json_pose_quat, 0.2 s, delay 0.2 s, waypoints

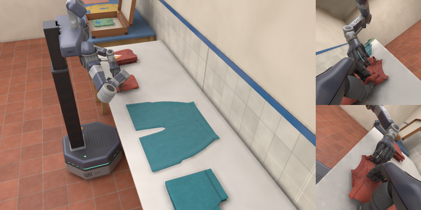R 277 -103 31, 0 13 -99, 0 99 13, 67, tips 15 6 124, 21 88 125, 4 88 125, -13 88 122, -27 89 109. L 273 44 21, 0 -53 -85, 0 85 -53, 2, tips 17 -42 122, 21 -60 126, 4 -58 125, -12 -53 122, -27 -54 109. Base. Camera -24 -1840 1226, 26 74 -62, 95 -33 1
{"right": {"position": [0.277, -0.103, 0.031], "rotation": [0.000, 0.001, -0.998, -0.067], "gripper": 0.067, "thumb": [0.015, 0.006, 0.124], "index": [0.021, 0.088, 0.125], "middle": [0.004, 0.088, 0.125], "ring": [-0.013, 0.088, 0.122], "little": [-0.027, 0.089, 0.109]}, "left": {"position": [0.273, 0.044, 0.021], "rotation": [0.001, 0.001, -0.961, 0.277], "gripper": 0.002, "thumb": [0.017, -0.042, 0.122], "index": [0.021, -0.060, 0.126], "middle": [0.004, -0.058, 0.125], "ring": [-0.012, -0.053, 0.122], "little": [-0.027, -0.054, 0.109]}, "base": [0.000, 0.000, 0.000]}

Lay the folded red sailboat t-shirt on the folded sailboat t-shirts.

{"right": {"position": [0.277, -0.103, 0.017], "rotation": [-0.001, 0.002, -0.997, -0.073], "index": [0.021, 0.086, 0.125], "little": [-0.027, 0.091, 0.109]}, "left": {"rotation": [0.000, 0.008, -0.960, 0.279], "gripper": 0.000, "thumb": [0.018, -0.057, 0.116], "index": [0.020, -0.046, 0.121], "middle": [0.005, -0.052, 0.122], "ring": [-0.012, -0.053, 0.121], "little": [-0.027, -0.055, 0.109]}}
